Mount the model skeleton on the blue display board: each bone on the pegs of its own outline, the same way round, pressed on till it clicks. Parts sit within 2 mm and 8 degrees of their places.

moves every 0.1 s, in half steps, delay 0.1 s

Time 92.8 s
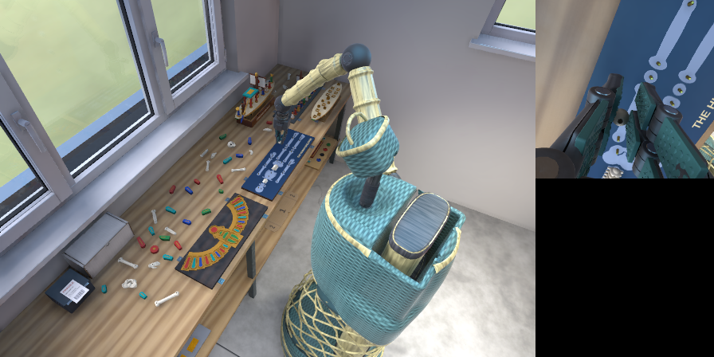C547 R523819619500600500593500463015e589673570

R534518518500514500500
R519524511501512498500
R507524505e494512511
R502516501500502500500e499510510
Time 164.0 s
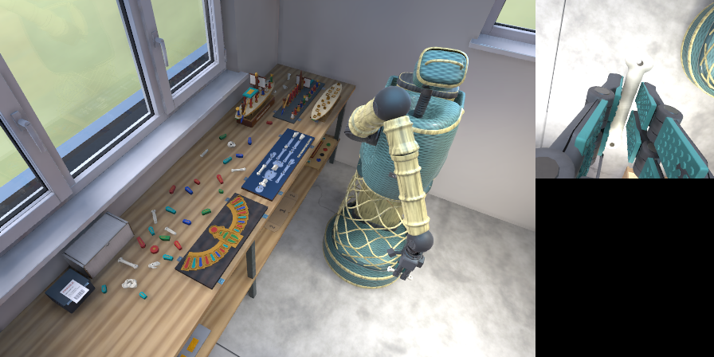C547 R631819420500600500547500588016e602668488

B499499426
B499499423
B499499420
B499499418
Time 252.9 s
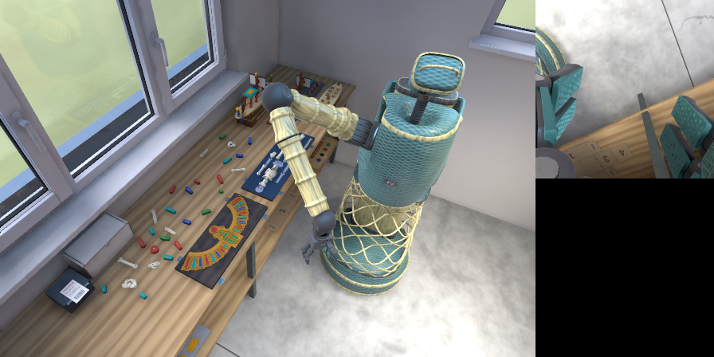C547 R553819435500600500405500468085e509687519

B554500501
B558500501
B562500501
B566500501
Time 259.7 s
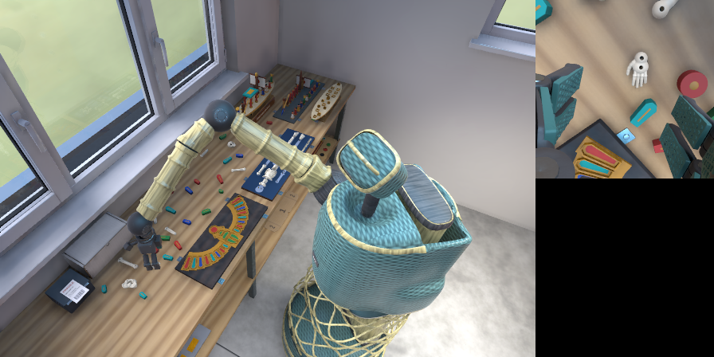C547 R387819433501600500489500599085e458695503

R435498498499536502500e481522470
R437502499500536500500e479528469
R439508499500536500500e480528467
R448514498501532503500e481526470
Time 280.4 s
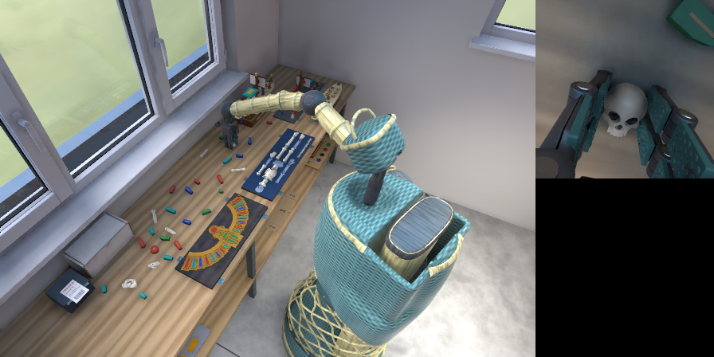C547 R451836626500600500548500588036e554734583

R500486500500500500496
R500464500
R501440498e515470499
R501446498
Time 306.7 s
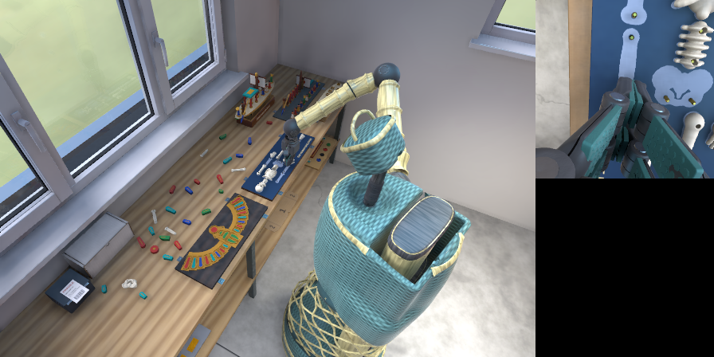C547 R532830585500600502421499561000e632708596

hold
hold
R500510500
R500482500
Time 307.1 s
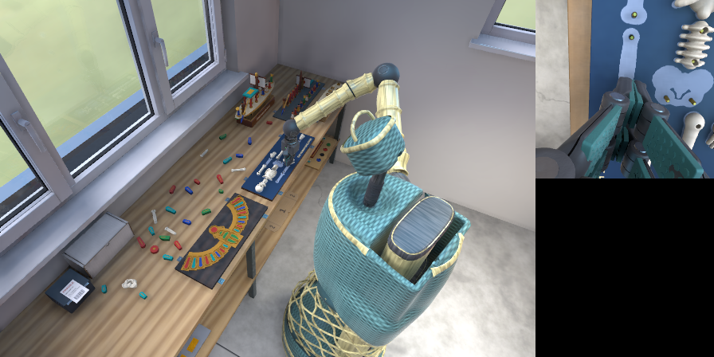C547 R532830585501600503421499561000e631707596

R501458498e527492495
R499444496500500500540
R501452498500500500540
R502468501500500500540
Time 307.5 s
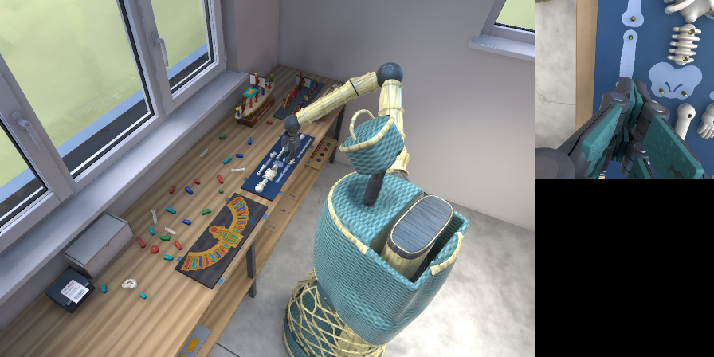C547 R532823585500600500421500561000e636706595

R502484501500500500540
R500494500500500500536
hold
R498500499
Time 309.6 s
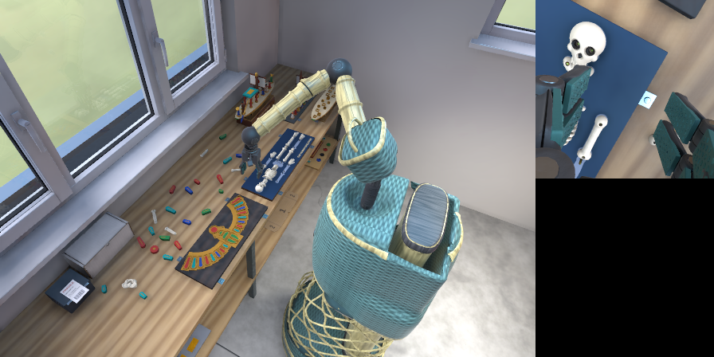C547 R479819551500600500404500528073e575704597

R499498497 B500500581
B500500583
B500500583
B500500582
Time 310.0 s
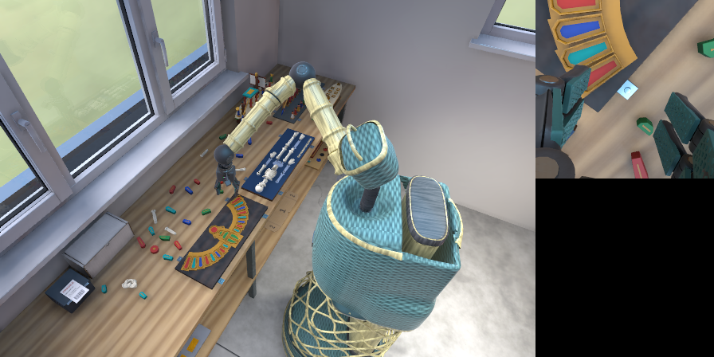C547 R453819519500600500400500504073e534703587

B500500580
B500500578
B500500575
B500500570
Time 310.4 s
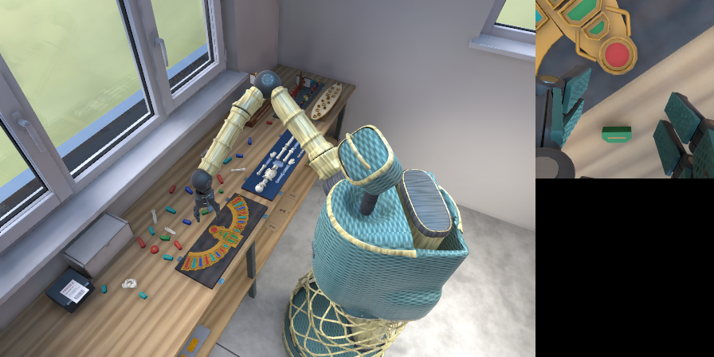C547 R435819481500600500402500480073e497703567

B500500565
B500500560
R501500503 B500500554
B500500547
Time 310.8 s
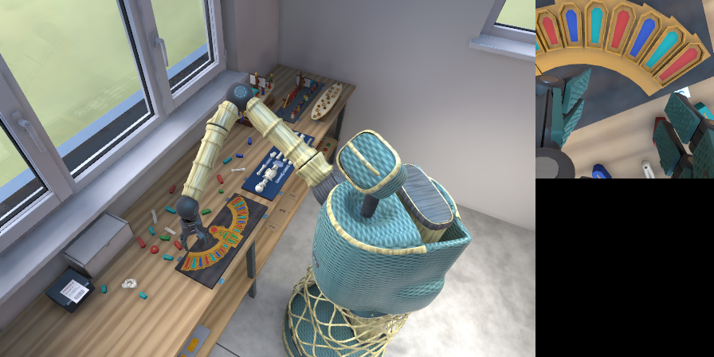C547 R427819448500600500408500461073e471703544

B500500540
B500500532
B500500523
B500500515
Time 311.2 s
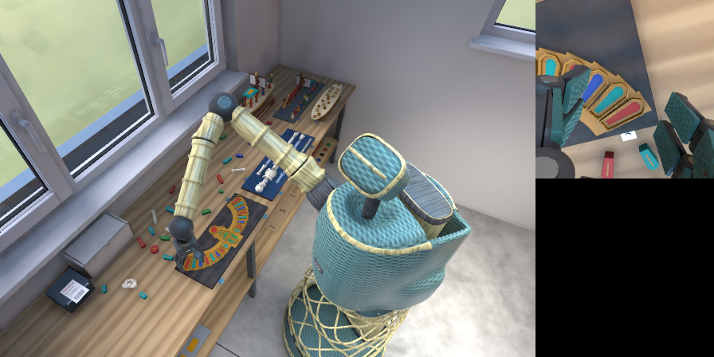C547 R426819427500600500414500449073e458703528

R501498504500502500500 B500500507
hold
hold
hold
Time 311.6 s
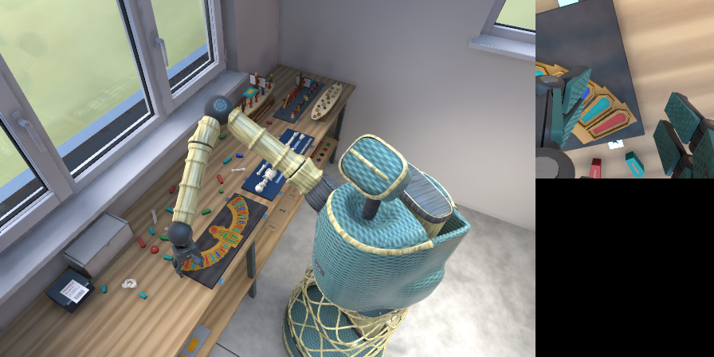C547 R426819423500600500415500448073e455703524

hold
R484500497500504500500
R464500494500510500500
R438500489500518500500
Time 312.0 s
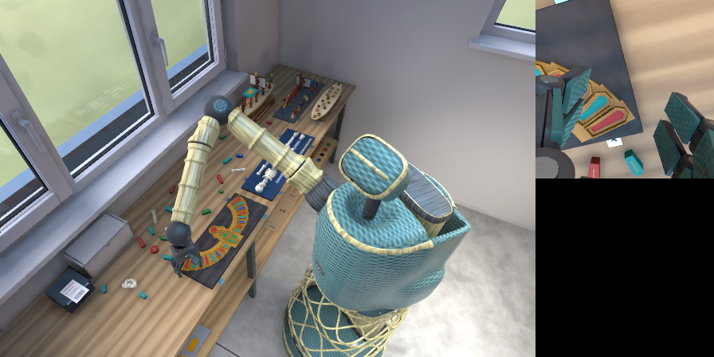C547 R424819422500600500414500450073e455703524

R418500486500522500500e481510470
R406498484500526500500e477514464
R402500484500526500500e476514460
R402498484499526502500e476512455
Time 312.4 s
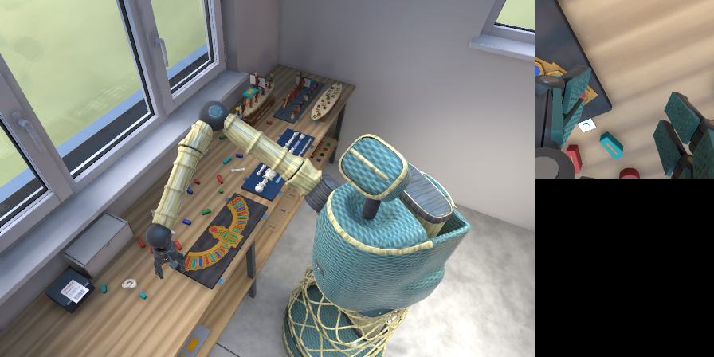C547 R405819420501600500406501466073e451705518

R402500484501528503500e476514453
R400500483501528503500e475518451
R400500482499528502500e476518449
R408500484499526502500e477520451
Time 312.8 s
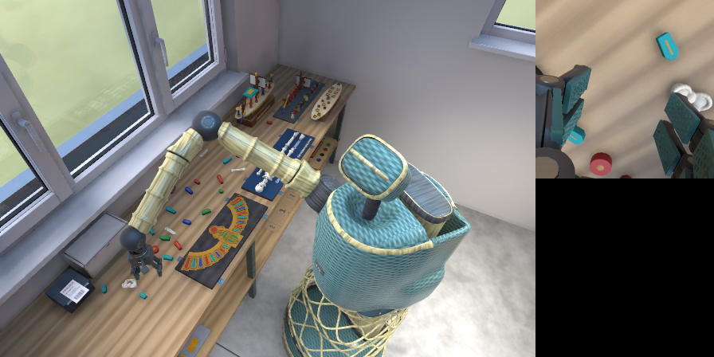C547 R384819416501600500401501485073e445709507

R420502486499522502500e477524456
R436510488499518502500
R452516491499516502500
R468518495501510503500
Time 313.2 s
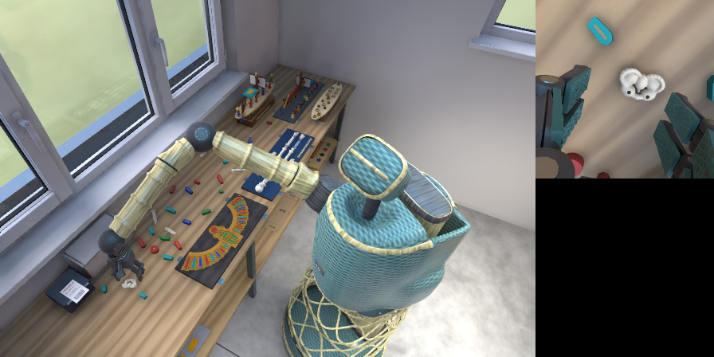C547 R367821414501600500400501501073e441714498

R480512497501504503500
R492508497
hold
hold
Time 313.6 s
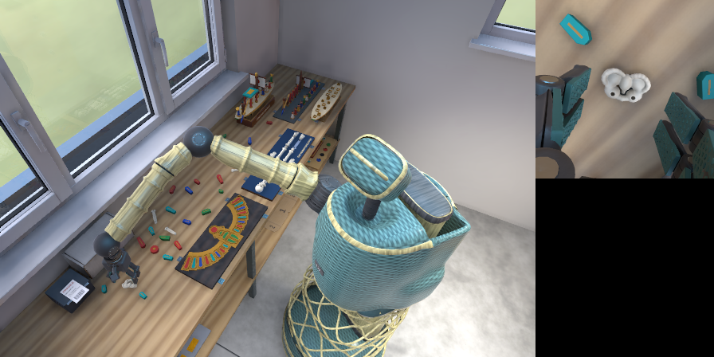C547 R364823413500600500400500505073e439716494

hold
R500498500
R500498500500502500500
R501498498
R501498496500500500500
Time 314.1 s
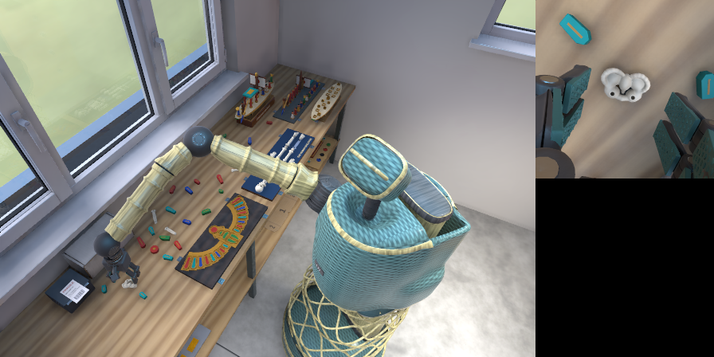C547 R363823413500600500400500505073e439716494

hold
hold
hold
R500510500500496500500
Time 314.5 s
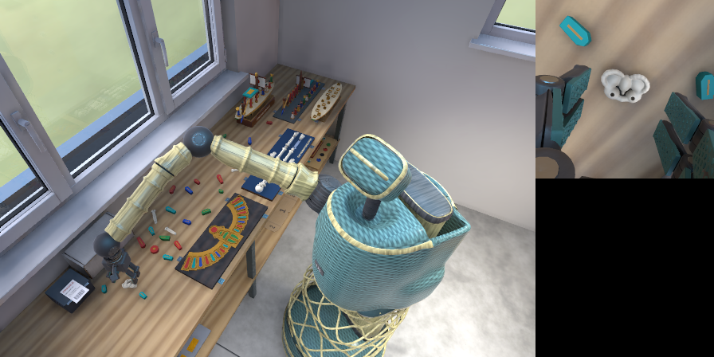C547 R364823413500600500400500505073e439716493

R500522500500490500500
R502532501500488500500
R502536501500490500495
R502540501500494500500e491526501
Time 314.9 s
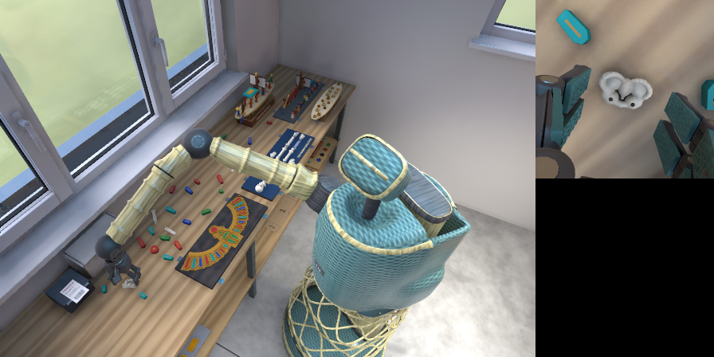C547 R364828413500600500400500499073e438718493

R500542500
R500536500
R501524498
R501512498
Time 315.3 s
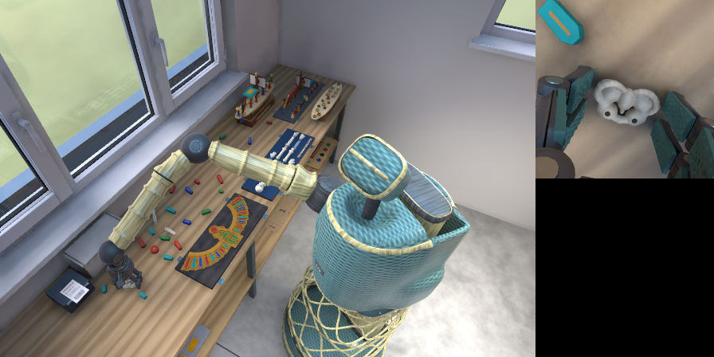C547 R363837413500600500400500497068e436723492

R502508501
hold
R502508501500500500490
R502508501500500500490
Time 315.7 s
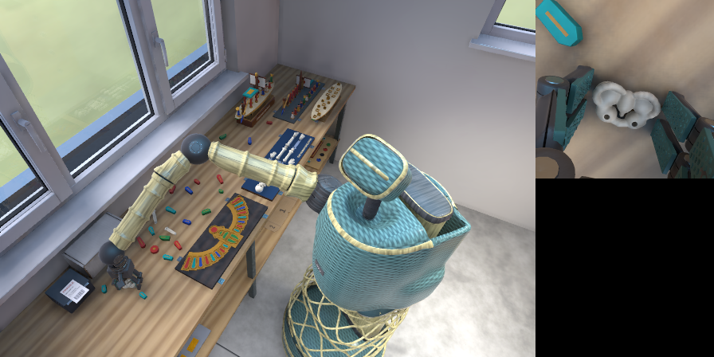C547 R364837413500600500400500497068e436724492

R500508500499500502490
hold
hold
R499510502499500502496
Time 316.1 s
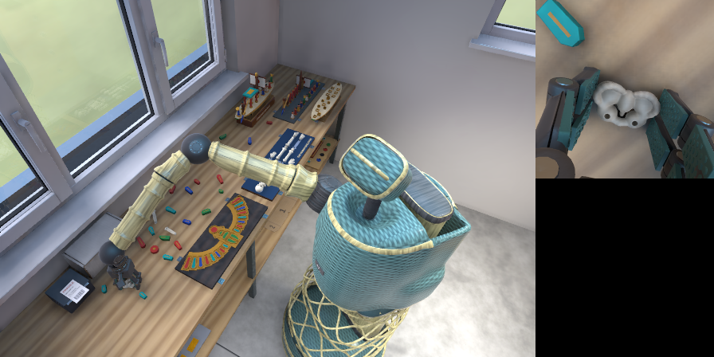C547 R364837413500600500400500497058e436724492

R499508502
R499498502
R500482500
R500464500
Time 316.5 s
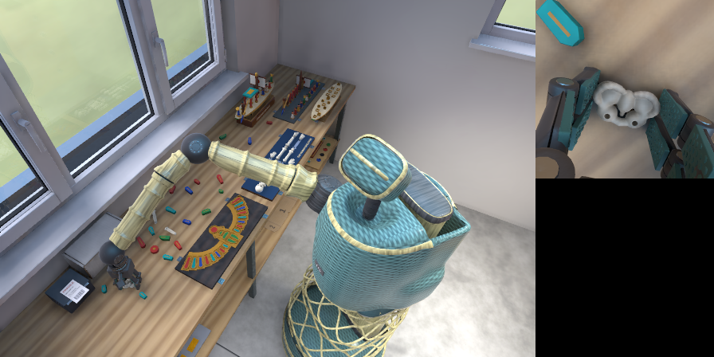C547 R364837413500600500400500497058e436723492

R501452498e507484511
R503458499501500498500e506488508
R500470500
R500482500
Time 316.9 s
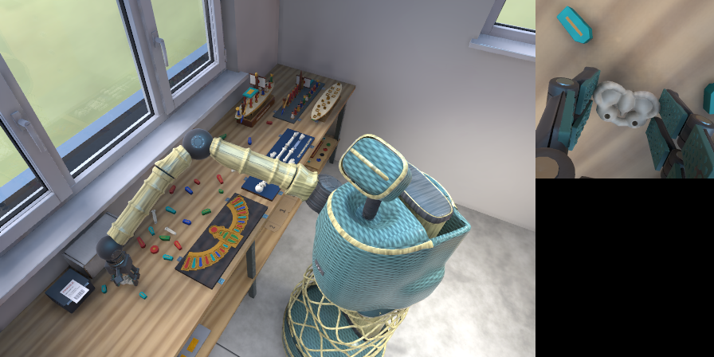C547 R364828413500600500400500496058e437720494

hold
hold
hold
hold
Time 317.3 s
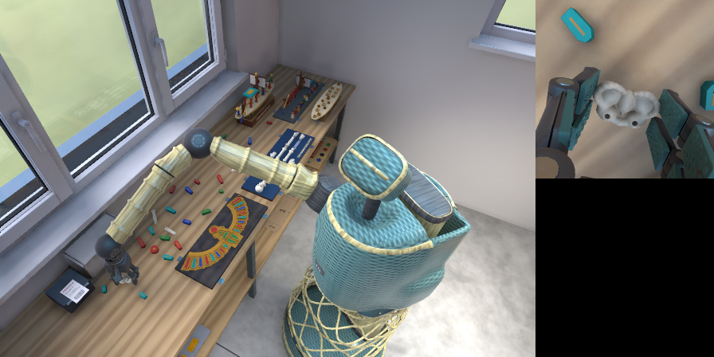C547 R364826413500600500400500496058e438719494

hold
hold
R501500498
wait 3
R511486510500498500500
R524474523499496502500
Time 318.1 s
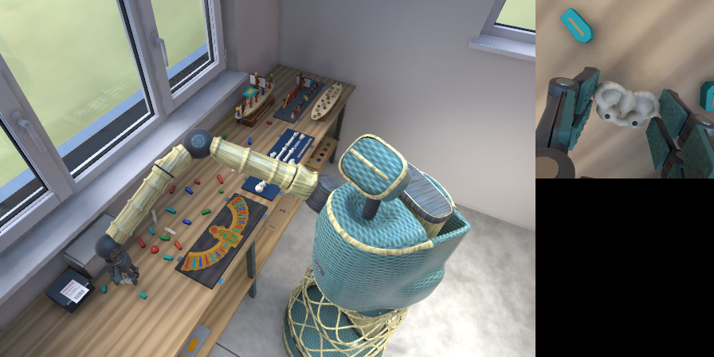C547 R364827413500600500400500497058e438719494

R540464542499494502500
R555464554500492500500e532470577
R566476566501490498500e536478589
R573490575501488498500e539484593
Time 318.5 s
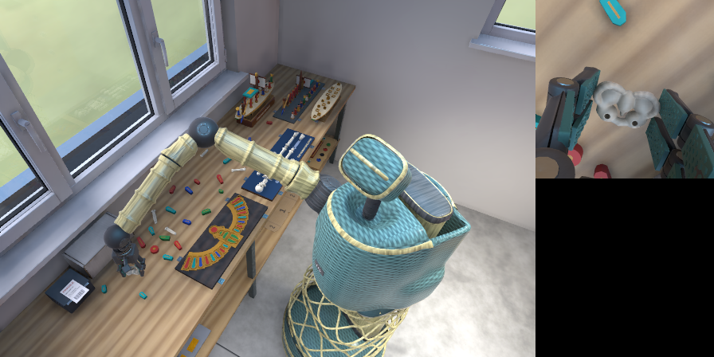C547 R372820421499600500400498492058e443713505

R576498578501488498500e542490596
R576498578501490498500e545496595
R576500580501490498500e549502594
R576500580501488498500e551508595
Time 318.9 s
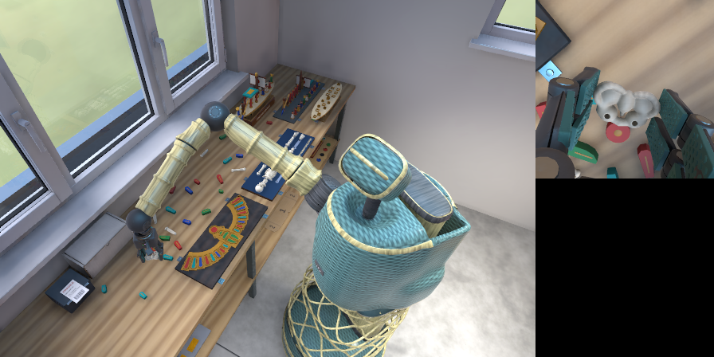C547 R388819437499600499401499484058e453710526

R576500580501488498500e554514593
R576500580503490499500e559520595
R576500578503490499500e562532594
R576500578503490497500e565544597
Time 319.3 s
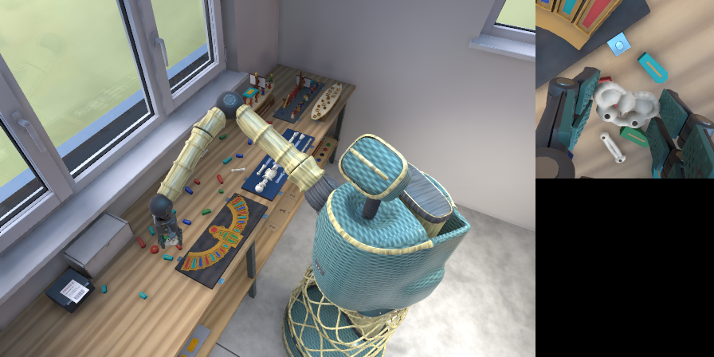C547 R404819455499600499403498476058e465713548

R572500577501490498500e571552598
R567500573501490498500e572562591
R555500555503492499500e557560571
R537500534503494499500
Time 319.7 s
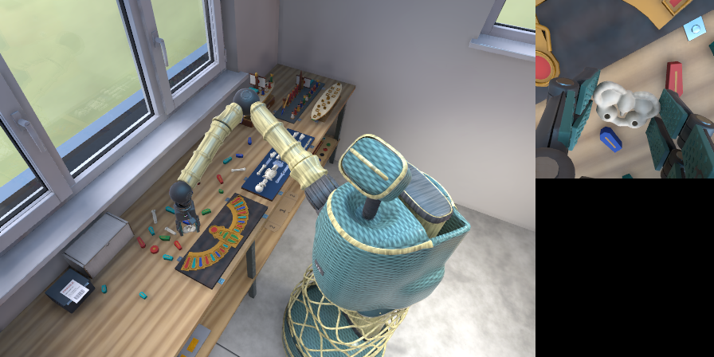C547 R420819471499600499405499469058e481725569

R517500517
R506500508
hold
hold
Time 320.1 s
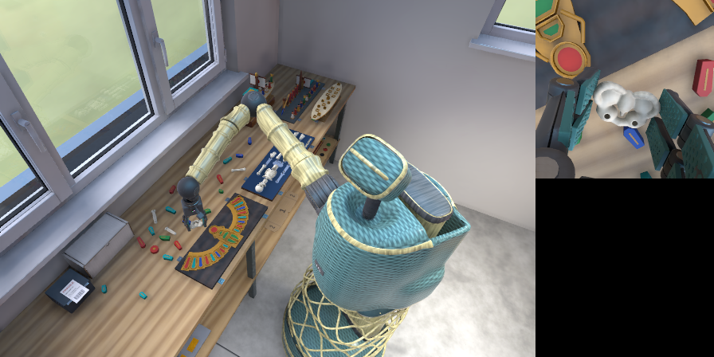C547 R425819476500600499406499466058e486732575

hold
B500500495
B500500485
B500500473
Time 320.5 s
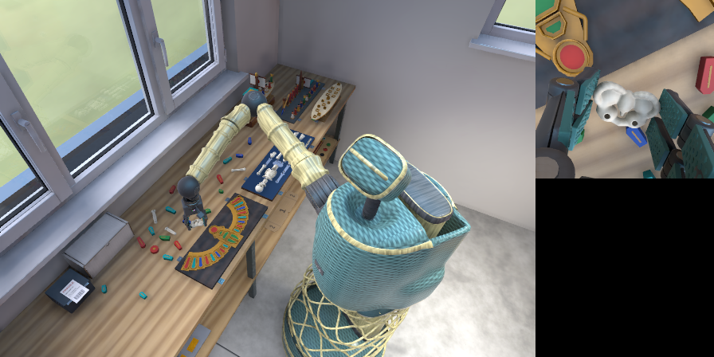C547 R425819478500600500406500467058e487731576

R504498501 B500500463
B500500453
R502500501 B500500444
B500500437
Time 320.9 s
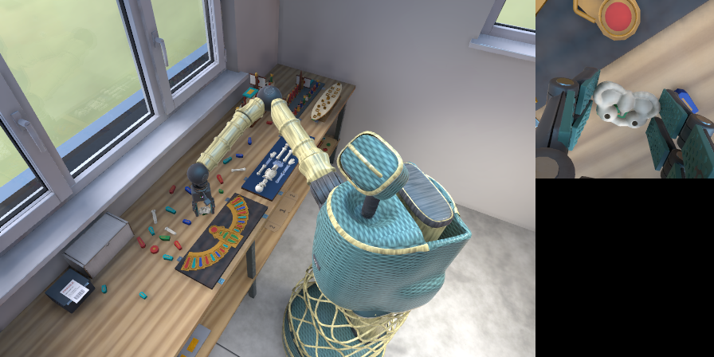C547 R433819499500600500402500479058e504732587

R502498501500502500500 B500500431
R502498501 B500500426
B500500422
B500500421
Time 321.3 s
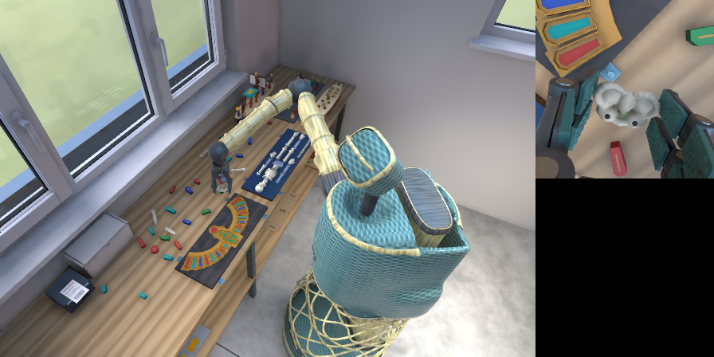C547 R452819532500600500400500501058e539732603

B500500421
B500500424
B500500427
B500500432
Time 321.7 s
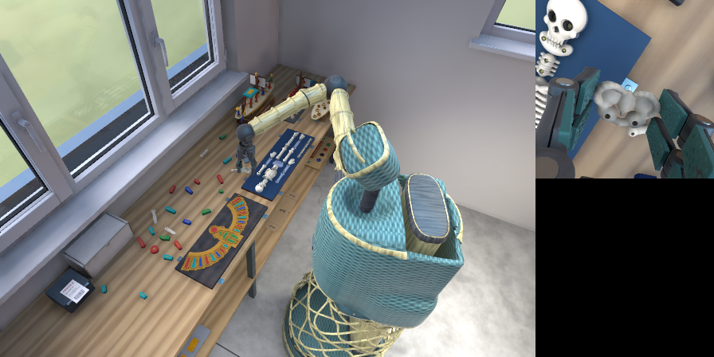C547 R480819563499600500403499524058e582733611

B500500438
B500500446
R499498497 B500500455
B500500466
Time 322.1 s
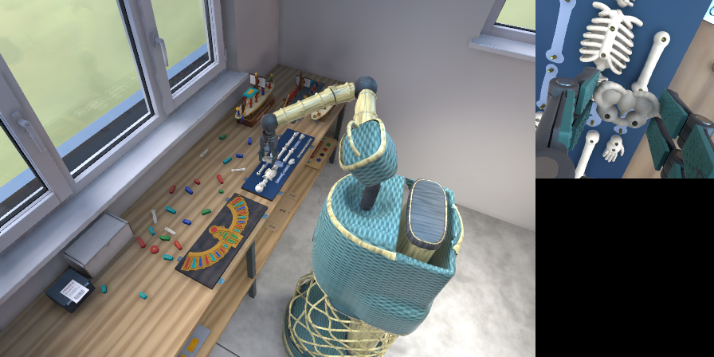C547 R506819582499600500409499541058e617733611

R497500497 B500500477
B500500487
R496498499501498498500
R496498499
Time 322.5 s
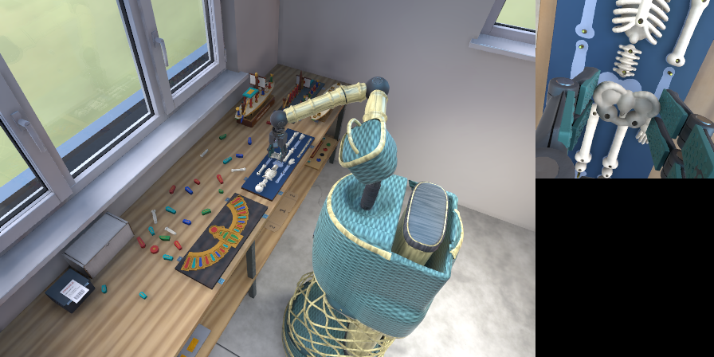C547 R516819587499600500412500547058e630732609

hold
hold
hold
R506508502
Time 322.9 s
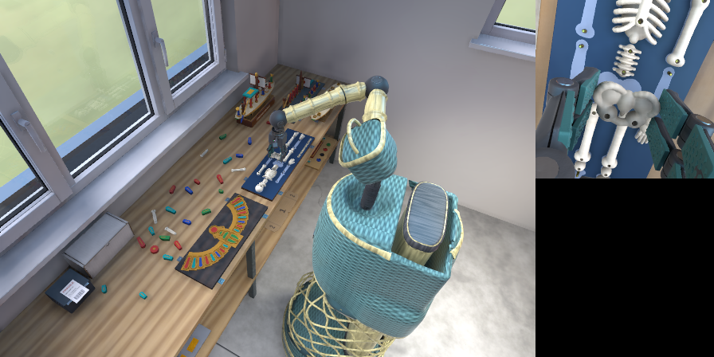C547 R515819587500600500411500546058e629731609

R511518504500502500500
R509522503
R504522501
R500518500
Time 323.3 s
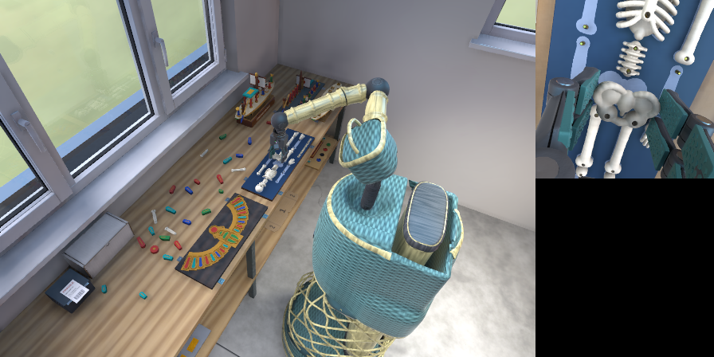C547 R517823587500600500412500547058e631733609

R500512500
R501506498
hold
R501498498
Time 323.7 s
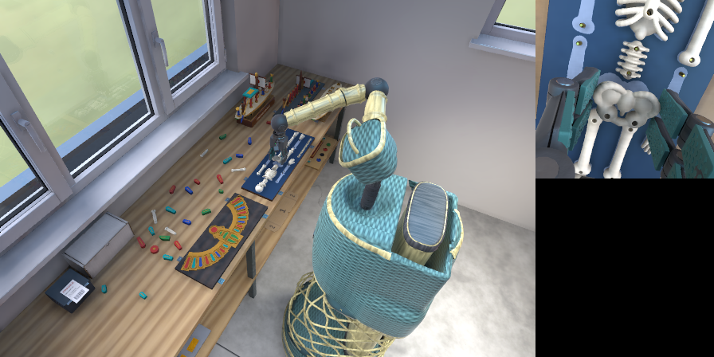C547 R517826587500600500412500547058e630733609

R500498500500502500500
hold
hold
hold
hold
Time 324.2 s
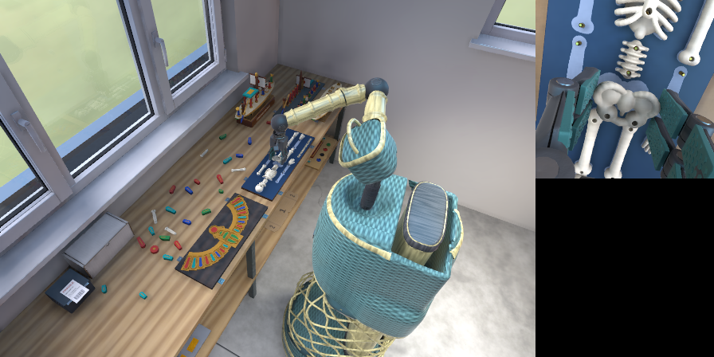C547 R517826588500600500412500547058e630734609

hold
R503498499
hold
hold
hold
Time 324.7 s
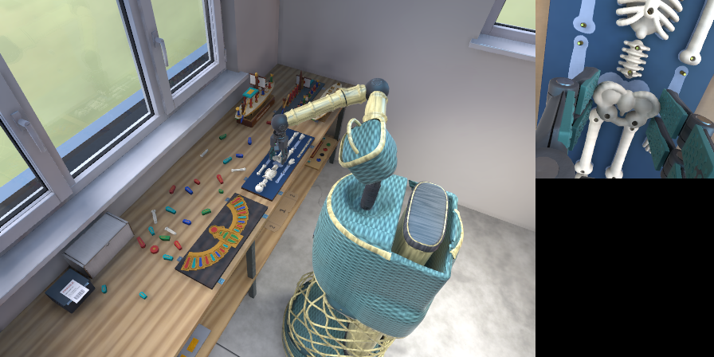C547 R517825588500600500412500547058e631734609

R502510501502498501500
R506518502
R504520499
R501518498
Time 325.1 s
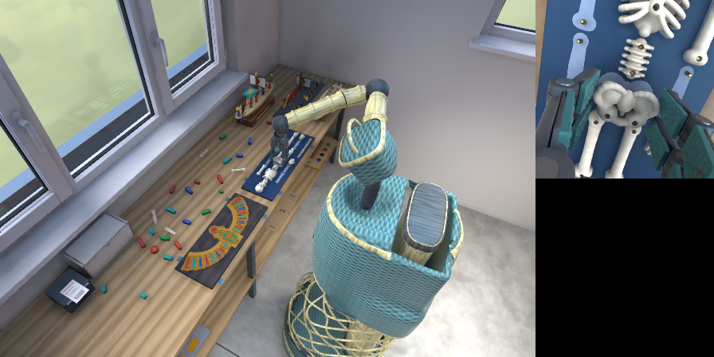C547 R518828588500600501412499547058e631735609

R499514497
R500508500
R500506500
R500508500e499508502
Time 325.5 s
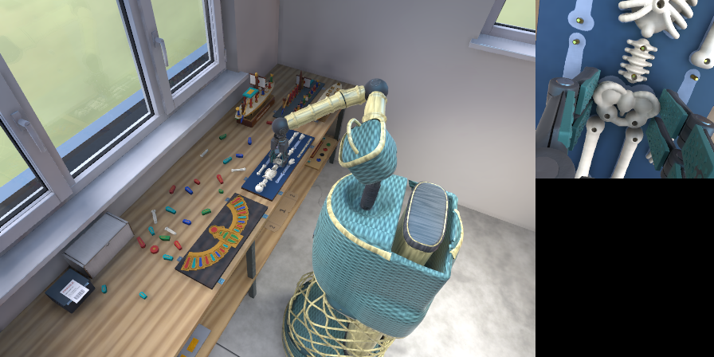C547 R518831588500600501412499547058e630735610

R500508500
R501506498
hold
hold
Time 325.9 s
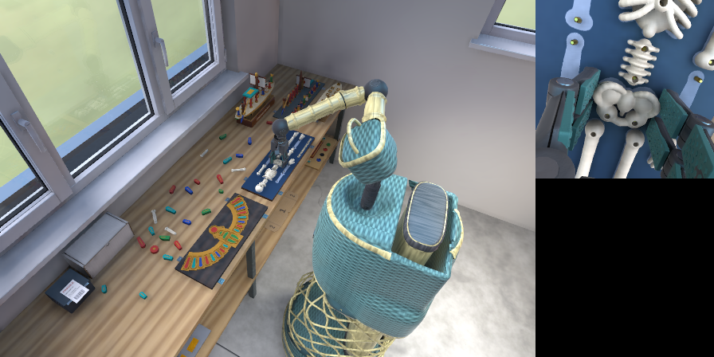C547 R518833588500600500412499547058e630736610

hold
R500498500500500500510
R500498500500500500506
hold
hold
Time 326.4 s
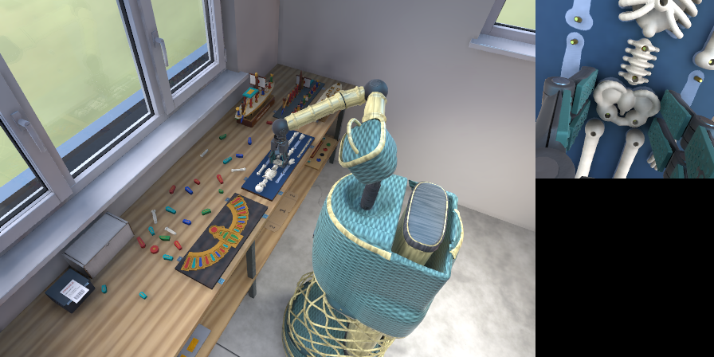C547 R518832588500600500412499547064e630736610

R499486497
R499462497
R501456498
R501474498
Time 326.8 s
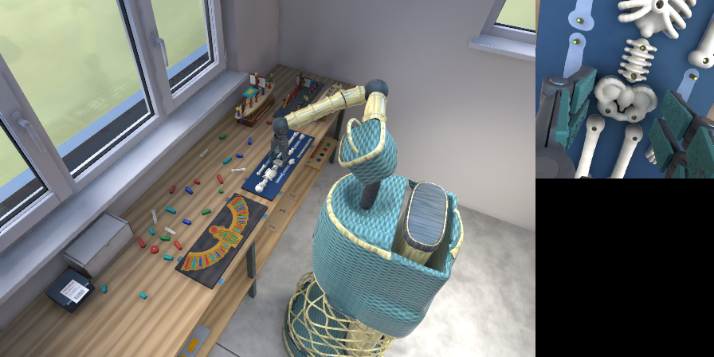C547 R518829588500600501412499547064e631736610

R500492500
hold
hold
R501500498500500500460
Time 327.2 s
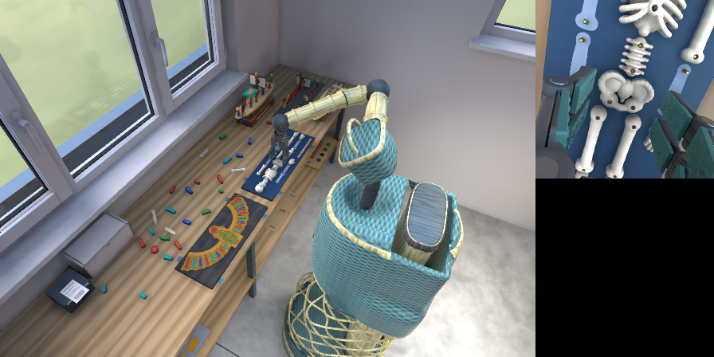C547 R518825588500600500412499547064e632735609

R502500501500500500460
R500500500500500500460
R499498497500500500460
R499498497500500500474
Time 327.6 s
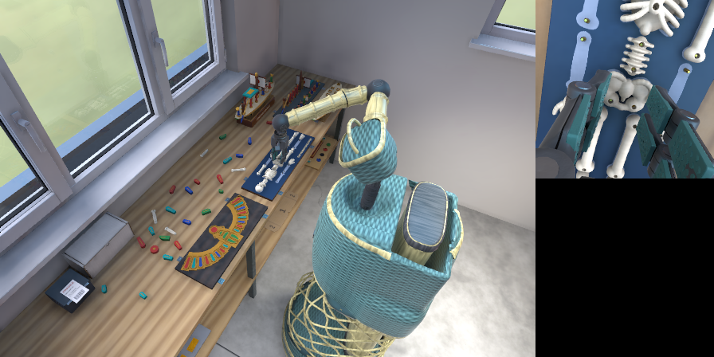C547 R518826588500600500412499547025e632736609

hold
hold
hold
R501502498
